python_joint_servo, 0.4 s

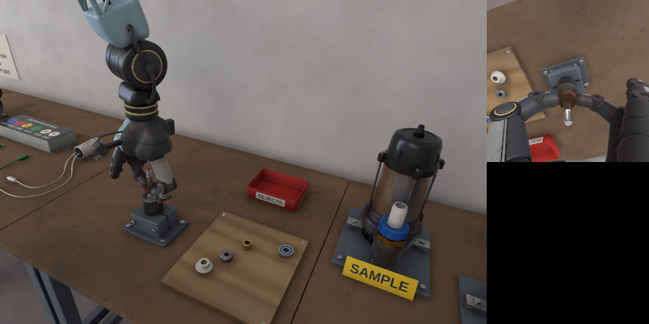R joints 15 25 0 135 5 20 -93, 492 -103 864, 0 3 -100, 28 96 3, 24, tips 0 -25 157, 30 110 169, 0 21 159, -30 110 169. Torso joints 487. Camera 83 -557 1274, 76 42 -50, 50 -87 3
arm.servo_j([0.255, 0.439, 0.002, 2.363, 0.084, 0.346, -1.622])
arm.gripper.move(0.024)
arm.move_thumb(0.000, -0.025, 0.157)
arm.move_index(0.030, 0.110, 0.169)
arm.move_middle(0.000, 0.021, 0.159)
arm.move_ring(-0.030, 0.110, 0.169)
torso.move(0.487)

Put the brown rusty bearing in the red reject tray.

arm.servo_j([0.251, 0.408, -0.002, 2.363, 0.083, 0.377, -1.611])
arm.gripper.move(0.009)
arm.move_thumb(0.000, -0.004, 0.145)
arm.move_index(0.030, 0.100, 0.174)
arm.move_middle(0.000, -0.013, 0.136)
arm.move_ring(-0.030, 0.101, 0.174)
